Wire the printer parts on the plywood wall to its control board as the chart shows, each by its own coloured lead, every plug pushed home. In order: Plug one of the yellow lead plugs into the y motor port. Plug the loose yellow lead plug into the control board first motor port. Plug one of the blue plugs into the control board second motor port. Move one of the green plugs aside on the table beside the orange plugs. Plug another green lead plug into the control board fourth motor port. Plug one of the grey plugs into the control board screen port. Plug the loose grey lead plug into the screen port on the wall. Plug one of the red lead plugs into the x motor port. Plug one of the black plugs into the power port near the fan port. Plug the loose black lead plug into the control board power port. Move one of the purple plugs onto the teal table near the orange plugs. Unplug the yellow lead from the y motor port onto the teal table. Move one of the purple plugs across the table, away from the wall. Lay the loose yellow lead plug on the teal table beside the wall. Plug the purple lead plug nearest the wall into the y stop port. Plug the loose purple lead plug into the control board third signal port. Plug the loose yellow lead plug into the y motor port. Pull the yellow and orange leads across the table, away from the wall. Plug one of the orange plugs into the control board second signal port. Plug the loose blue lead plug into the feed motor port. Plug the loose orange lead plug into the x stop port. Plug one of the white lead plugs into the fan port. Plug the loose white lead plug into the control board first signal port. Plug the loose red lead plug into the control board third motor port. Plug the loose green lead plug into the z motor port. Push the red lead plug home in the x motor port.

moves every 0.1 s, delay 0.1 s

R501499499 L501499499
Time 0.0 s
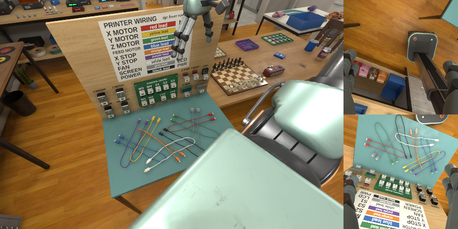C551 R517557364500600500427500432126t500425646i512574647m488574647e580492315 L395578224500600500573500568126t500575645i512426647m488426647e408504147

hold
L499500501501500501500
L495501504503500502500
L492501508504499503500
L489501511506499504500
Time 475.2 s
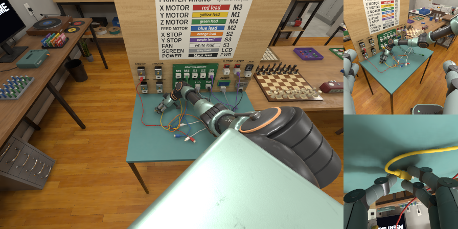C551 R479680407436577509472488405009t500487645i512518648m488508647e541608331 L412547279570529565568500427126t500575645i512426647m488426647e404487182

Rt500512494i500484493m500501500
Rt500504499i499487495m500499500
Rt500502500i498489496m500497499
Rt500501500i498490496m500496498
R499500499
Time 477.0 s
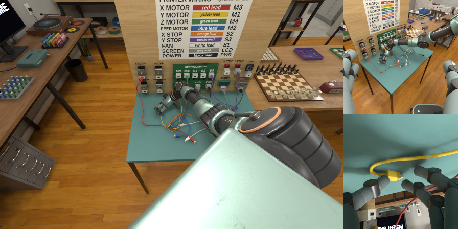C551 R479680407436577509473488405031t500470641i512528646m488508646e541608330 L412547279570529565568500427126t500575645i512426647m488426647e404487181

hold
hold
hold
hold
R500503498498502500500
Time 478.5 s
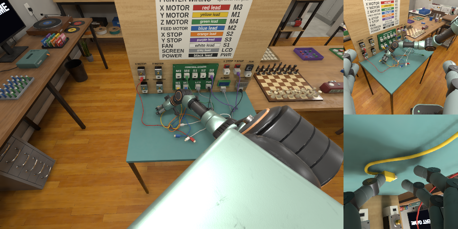C551 R483679404444577531436484425033t500468646i512527646m488508646e553617318 L412547279570529565568500427126t500575645i512426647m488426647e404487182

R508503494499519500500
R507503495499516500500
R506503496499514500500
R505503497499510500500
R504503497499507500500
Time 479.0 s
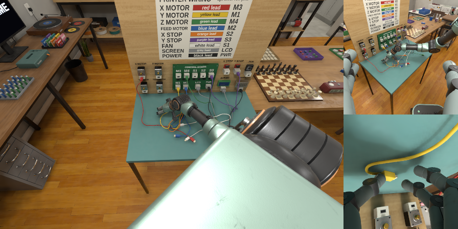C551 R486679403456577547417484447033t500468646i512527646m488508646e557620311 L412547279570529565568500427126t500575645i512426647m488426647e404487182

hold
R503503498
hold
hold
hold
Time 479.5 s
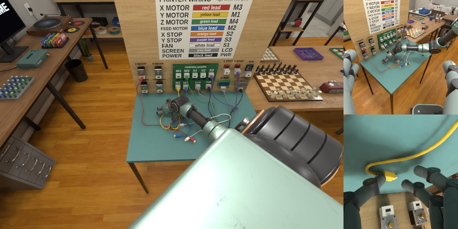C551 R487679403459577549414484452032t500468646i512527646m488508646e557621310 L412547279570529565568500427126t500575645i512426647m488426647e404487182

R502501498
R502499498
R502497499
R502495499
R502493500499499501500t500497501
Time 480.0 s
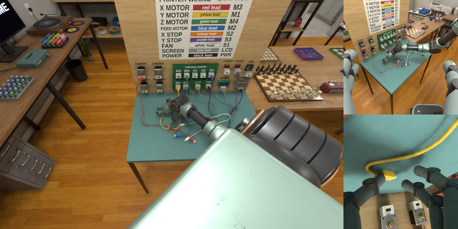C551 R487678402459577549414484452034t500467646i512527646m488508646e557621310 L412547279570529565568500427126t500575645i512426647m488426647e404487182

R502491502500497501500t500497501
R504492506500492500500
R507494509501487499500
R508497511501484499500
R509499512501483499500
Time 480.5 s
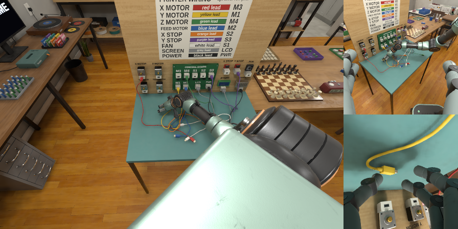C551 R489675404454577544419484443037t500463648i512527646m488508646e560618314 L412547279570529565568500427126t500575645i512426647m488426647e404487181

R509501513501483499500
R508502511501484499500
R507502509501487500500
R505501506501490500500
hold
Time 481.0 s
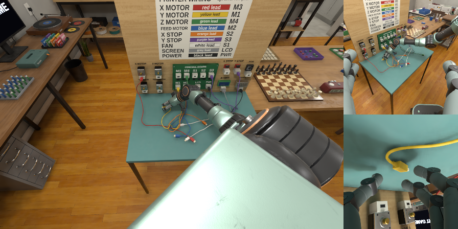C551 R492676410444577530438486422038t500463648i512527646m488508646e558613322 L412547279570529565568500427126t500575645i512426647m488426647e404487181

R501499500
hold
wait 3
R500499499
R499499499
hold
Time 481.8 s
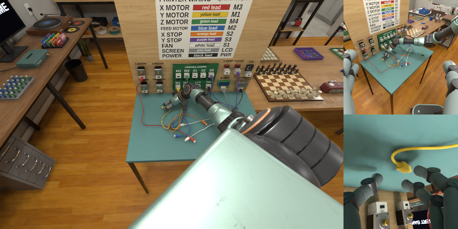C551 R493677411443577528442486420038t500463648i512527646m488508646e557612323 L412547279570529565568500427126t500575645i512426647m488426647e404487181

hold
hold
R500501499497497502500t500513498i500495500m500512500
R499502499493493504500t500515498
R499503500492492504500t500510498i500495500
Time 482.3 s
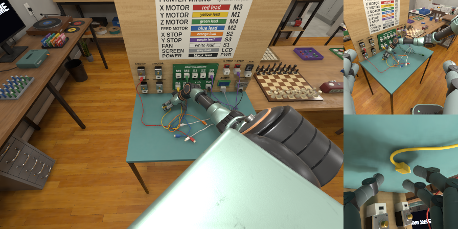C551 R492677411441577524445483419033t500469647i512526647m488513646e556611324 L412547279570529565568500427126t500575645i512426647m488426647e404487181

R498504500493494504500i500499500
R498505499t500503499i500498500m500499500
R499504499499499501500t500503500i500498500m500501500
R500502498t500505499i500497500m500497500
Rt500509497i500493498m500495498
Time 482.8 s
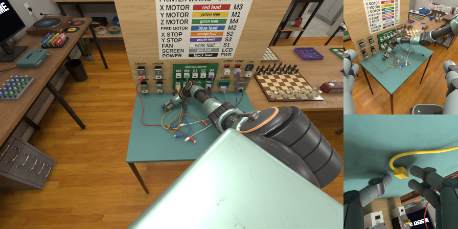C551 R491680411436575514452474416025t500478645i512521646m488519646e548607331 L412547279570529565568500427126t500575645i512426647m488426647e404487181

Rt500500501i500499500m500501500
Rt500498501
R500499500i500503501
Rt500497501
Rt500497501
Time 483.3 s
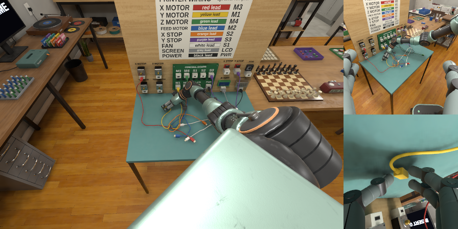C551 R491680411436575514452474416022t500481645i512520646m488519646e548607331 L412547279570529565568500427126t500575645i512426647m488426647e404487181

Rt500497501
Rt500496501
R501500500498502498500
R501500501497503497500t500496501
Rt500495501
hold
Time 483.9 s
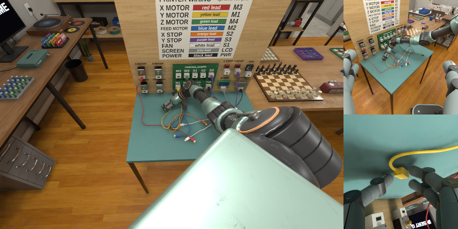C551 R491680412438577513449473418023t500480645i512520646m488520646e547607332 L412547279570529565568500427126t500575645i512426647m488426647e404487181

Rt500495501
Rt500495501
hold
R502501499501499501500
R503502499501498502500
R503502499501498502500t500495502
hold
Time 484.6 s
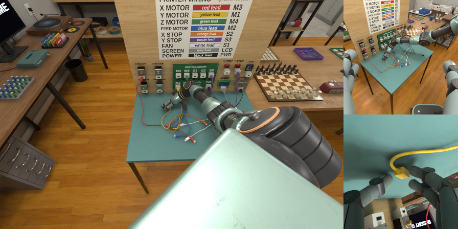C551 R491680412437576513450473417024t500479645i512520646m488520646e547607332 L412547279570529565568500427126t500575645i512426647m488426647e404487182

Rt500494502
hold
Rt500502501i500495500m500496500
Rt500504500
hold
Rt500505500i500495500m500496500
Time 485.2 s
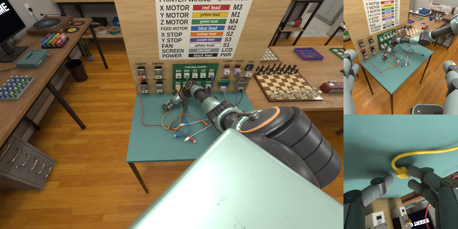C551 R492680412436576513451474417019t500481645i512517647m488517646e547606332 L412547279570529565568500427126t500575645i512426647m488426647e404487182

Rt500504500i500495500m500496500
Rt500504500i500495500
Rt500498500i500500499m500496500
R500500498i500501499m500496500
hold
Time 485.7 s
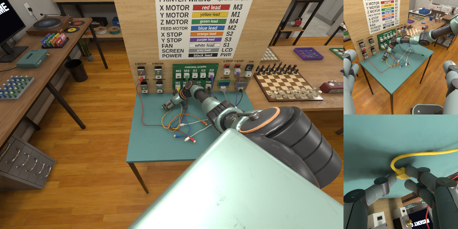C551 R492680412436576513451474417011t500485645i512515647m488512646e547606332 L412547279570529565568500427126t500575645i512426647m488426647e404487181

Rm500496501
Rm500496501
Rm500495500
Rt500505499i500495499m500495498
Rt500517493i500486495m500487493
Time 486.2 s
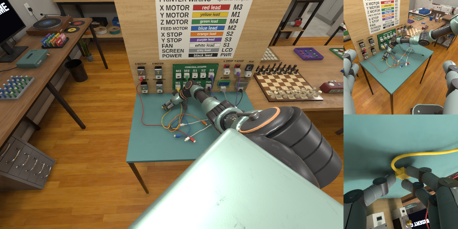C551 R492680412436576513451473417010t500484645i512516646m488507647e547606332 L412547279570529565568500427126t500575645i512426647m488426647e404487181

Rt500527486i500478490m500481489
Rt500519490i500481492m500488493
Rt500512495i500482493m500495498
Rt500506498i500485494m500499500
hold
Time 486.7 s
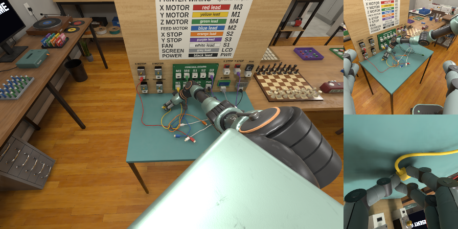C551 R492680411436576513451473417000t500490643i512515647m488497642e547606332 L412547279570529565568500427126t500575645i512426647m488426647e404487181

hold
Rt500508497
hold
hold
Rt500517493i500481492m500513503
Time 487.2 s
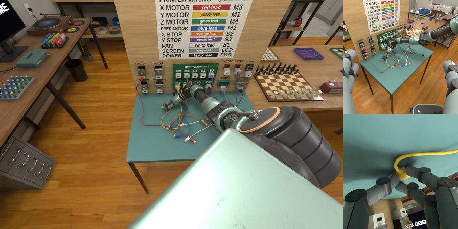C551 R492680411436576513451473417000t500489644i512515647m488498643e547606332 L412547279570529565568500427126t500575645i512426647m488426647e404487181

Rt500520490i500481491
Rt500519491m500520507
Rt500516491i500478490m500522506
Rt500513493i500475489m500522506
Rm500523504
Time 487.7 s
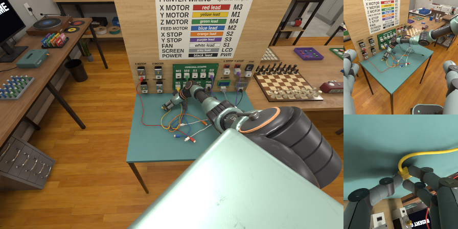C551 R492680412436576513451473417005t500494643i512519647m488515648e547606332 L412547279570529565568500427126t500575645i512426647m488426647e404487181

Rm500520501
Rm500517499
hold
hold
R497491497500503500500
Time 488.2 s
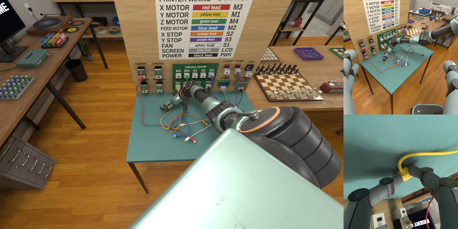C551 R492680411436576513451473417019t500494643i512518647m488542650e547606332 L412547279570529565568500427126t500575645i512426647m488426647e404487181

R494483495500507501500
R493481495499515502500
R492482495499524502500
R491486495499530503500
R491489495499531504500
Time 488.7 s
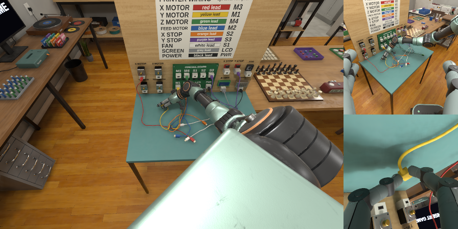C551 R489674410439575525435472429020t500494643i512518647m488544650e555612324 L412547279570529565568500427126t500575645i512426647m488426647e404487181

R490490497498531504500
R490491498498532504500
R489492498498533504500
R488492499499535504500
R484490501499537503500
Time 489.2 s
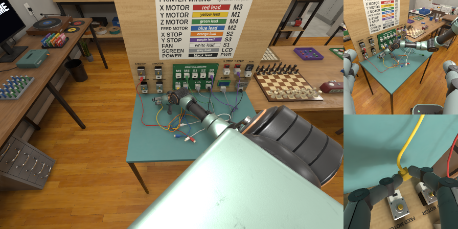C551 R484669410458573554409465476020t500494643i512518647m488545650e555619314 L412547279570529565568500427126t500575645i512426647m488426647e404487181

R480489503499537503500
R474489507499527503500
R471492509499514501500
R469494510500506500500
R469497508
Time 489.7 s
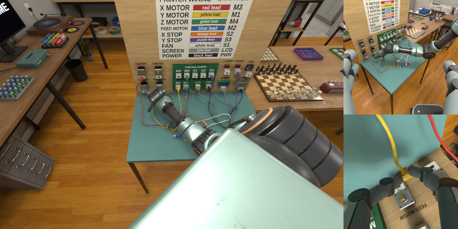C551 R473665413485573567411461524020t500494643i512518647m488545650e531621312 L412547279570529565568500427126t500575645i512426647m488426647e405487182

R472503509
R475509512
R483512514
R492512515
R499508510
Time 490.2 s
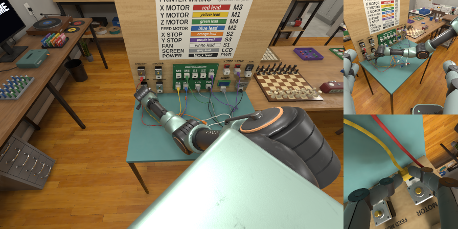C551 R459668419487573567411461525020t500494643i512518647m488545650e515613318 L412547279570529565568500427126t500575645i512426647m488426647e405487181

hold
hold
hold
hold
hold
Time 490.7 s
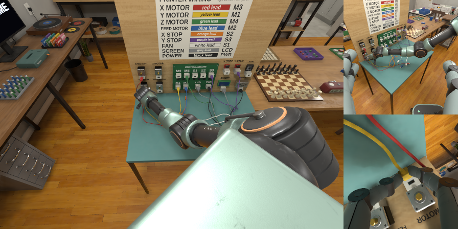C551 R459670422487573567412461525020t500494643i512518647m488545650e513611320 L412547279570529565568500427126t500575645i512426647m488426647e404487181

R501499500
hold
R502499500
hold
hold
hold
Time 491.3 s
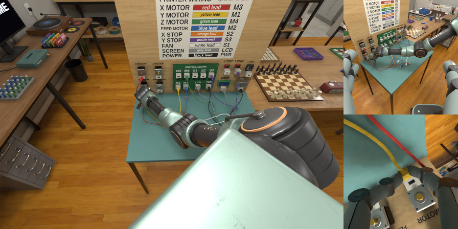C551 R459670422487573567412461525020t500494643i512518647m488545650e513611320 L412547279570529565568500427126t500575645i512426647m488426647e404487181

hold
hold
Rm500513497
hold
hold
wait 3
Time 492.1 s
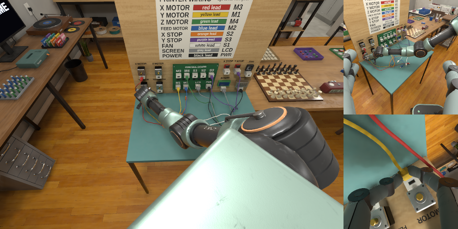C551 R459670422487573567411461525026t500494643i512518647m488557647e514611320 L412547279570529565568500427126t500575645i512426647m488426647e404487181

hold
hold
hold
R501497503
R501496506500500501500
R501496508
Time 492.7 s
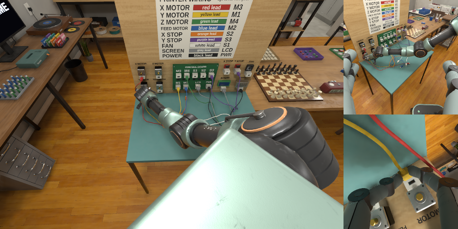C551 R459670423487573567412461525026t500494643i512518647m488557647e513610321 L412547279570529565568500427126t500575645i512426647m488426647e404487181

R501498507500499501500
R500498507
R501498507
R501498506
R501498505
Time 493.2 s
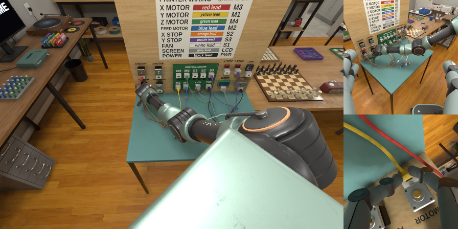C551 R459669427485573567412460524026t500494643i512518647m488557647e512606324 L412547279570529565568500427126t500575645i512426647m488426647e404487181

R500499504
R501499505
R501499506
R501499508
R501499510
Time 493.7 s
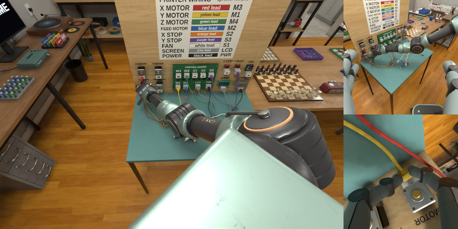C551 R458670430485573567412460524026t500494642i512518647m488558647e509602328 L412547279570529565568500427126t500575645i512426647m488426647e404488182

R501499511
R502499510
R502499508
hold
hold
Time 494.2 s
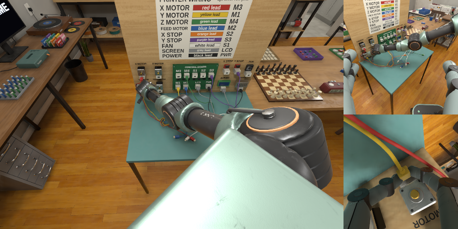C551 R458670432485573567412460524026t500494642i512518647m488558647e507597332 L412547279570529565568500427126t500575645i512426647m488426647e404487182

R502498498
R502498494
R502498494
hold
hold
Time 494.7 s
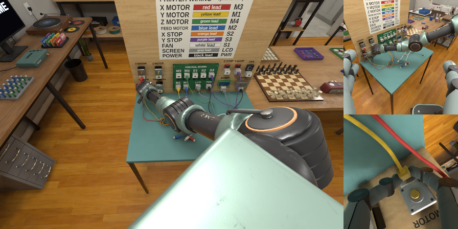C551 R459670431485573567412460524027t500494642i512518647m488558647e509599329 L412547279570529565568500427126t500575645i512426647m488426647e405487180

hold
R502498495500500500500
hold
hold
hold
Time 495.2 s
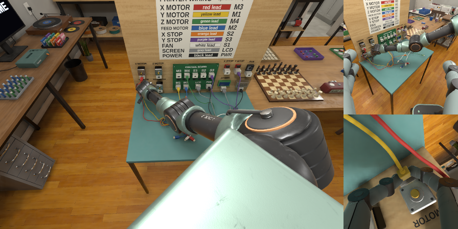C551 R459669431485572567412460524027t500494643i512518647m488558647e509600328 L412547278570529565568500427126t500575645i512426647m488426647e405487180

hold
hold
hold
hold
hold
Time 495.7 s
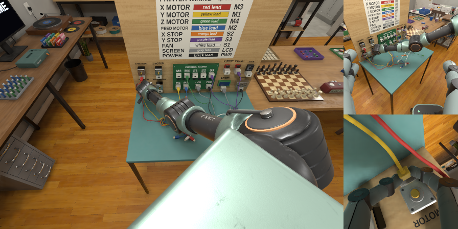C551 R459669431485572567412459524027t500494643i512518647m488558647e509600328 L412547278570529565568500427126t500575645i512426647m488426647e405487180

hold
hold
hold
hold
Rt500485500i500506500
Rt500489497i500509500
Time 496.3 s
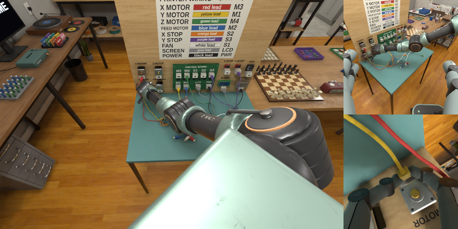C551 R459669431485572567412459524027t500494643i512519647m488558647e509600328 L412547278570529565568500427126t500575645i512426647m488426647e405487180

Rt500490496i500512500
Rt500491499i500508500
Rt500495504i500499500
Rt500497505i500495499
Rt500500504
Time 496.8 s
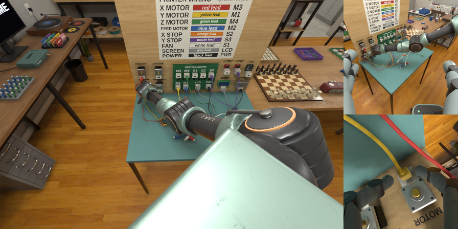C551 R459669431485573567412460524046t500480641i512528647m488558647e509601329 L412547279570529565568500427126t500575645i512426647m488426647e404487181

hold
Rt500500501
Ri500499500
hold
hold
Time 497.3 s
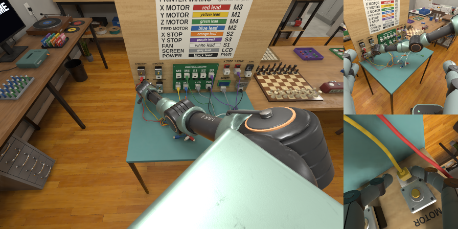C551 R459669431485573567412460524044t500479645i512523647m488558647e509601329 L412547279570529565568500427126t500575645i512426647m488426647e404487181

R500498495500502500500
R499496491500504499500
R498496488500506499500
R497496488500506499500
R498498490500505499500
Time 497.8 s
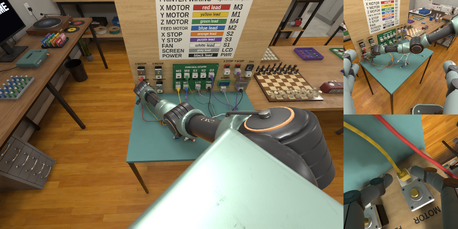C551 R458669428489573568413461529044t500479645i512523647m488558647e509603326 L412547279570529565568500427126t500575645i512426647m488426647e404487181

R499497494500503499500
hold
hold
hold
hold
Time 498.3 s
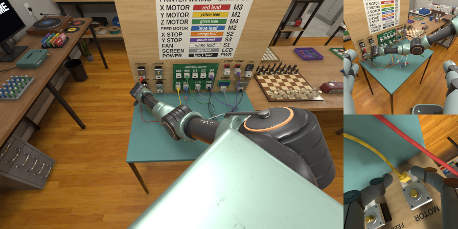C551 R457668426494573568414462533044t500479645i512523647m488558647e507604325 L412547279570529565568500427126t500575645i512426647m488426647e404487181

hold
hold
R502498498
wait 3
Rt500510500i500488500
hold
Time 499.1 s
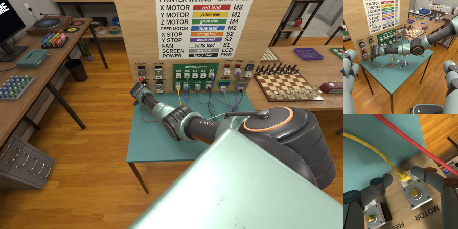C551 R457668426494573568414462533044t500479645i512523647m488558647e508604324 L412547279570529565568500427126t500575645i512426647m488426647e404487181

Ri500488500
hold
Ri500497500
hold
hold
